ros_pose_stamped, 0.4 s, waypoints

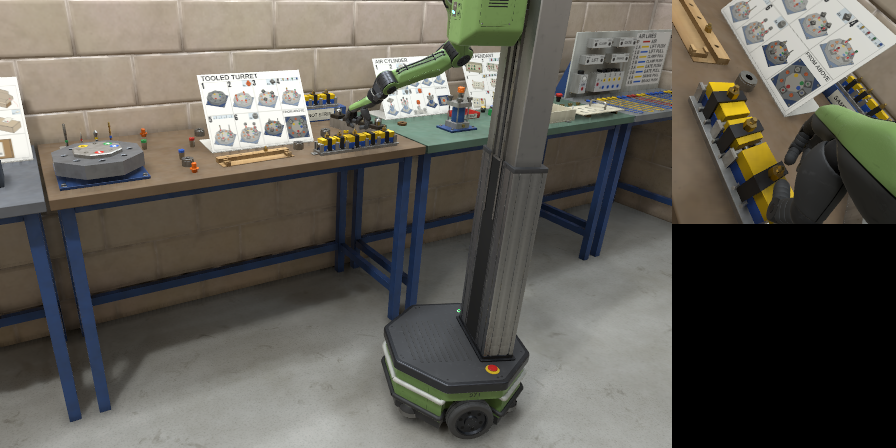R 335 -435 939, 0 -8 -100, 83 -56 5, 10, tips 17 29 107, 17 65 108, 7 43 74, -10 40 66. Base. Camera 665 1629 1472, -11 -91 -41, -99 11 3
pose: {position: {x: 0.3346, y: -0.4354, z: 0.9387}, orientation: {x: 0.883, y: 0.468, z: -0.020, w: 0.038}}
gripper: {position: 0.0099}
thumb: {thumb_x: 0.0173, thumb_y: 0.0290, thumb_z: 0.1067}
index: {index_x: 0.0174, index_y: 0.0648, index_z: 0.1083}
middle: {middle_x: 0.0066, middle_y: 0.0432, middle_z: 0.0741}
ring: {ring_x: -0.0098, ring_y: 0.0402, ring_z: 0.0660}
base: {forward: 0.0000, left: 0.0000, turn_left: 0.000}

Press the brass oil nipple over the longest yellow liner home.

pose: {position: {x: 0.3292, y: -0.4333, z: 0.9347}, orientation: {x: 0.873, y: 0.486, z: -0.019, w: 0.038}}
gripper: {position: 0.0102}
thumb: {thumb_x: 0.0179, thumb_y: 0.0285, thumb_z: 0.1075}
index: {index_x: 0.0173, index_y: 0.0646, index_z: 0.1083}
middle: {middle_x: 0.0066, middle_y: 0.0433, middle_z: 0.0737}
ring: {ring_x: -0.0098, ring_y: 0.0402, ring_z: 0.0654}
